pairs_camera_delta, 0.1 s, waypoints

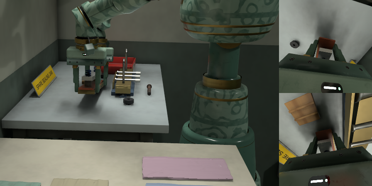R -151 -39 1512, -3 99 13, 100 4 -2, 50. L -156 -15 1289, -3 96 28, -100 -3 2, 50. Base. Camera 1202, 3 -96 -27

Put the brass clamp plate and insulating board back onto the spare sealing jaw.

R: position x=+0 y=-11 z=-4 rotation rx=+1.9 ry=-0.4 rz=+0.1 grip=-10 | L: position x=+0 y=-2 z=-1 rotation rx=-0.2 ry=-0.6 rz=-0.1 grip=-10 | base forward=+0 left=+0 turn_left=+0.0
